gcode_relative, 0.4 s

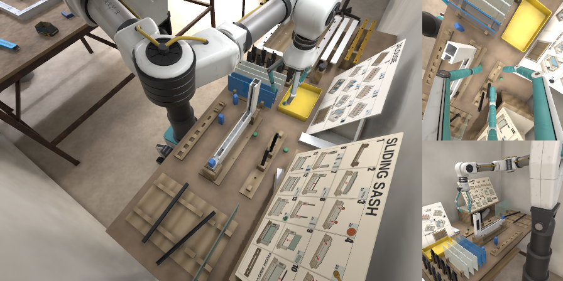R 543 7 1045, -4 5 -100, 100 -4 -4, 57, tips 0 -35 199, 30 17 200, -30 17 199. Base. Camera 610 -532 1590, -31 40 -86, 86 51 -7

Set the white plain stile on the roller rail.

G91 G1 X53.5 Y8.4 Z-74.8 A0.5 B-1.8 C2.0 S57.4
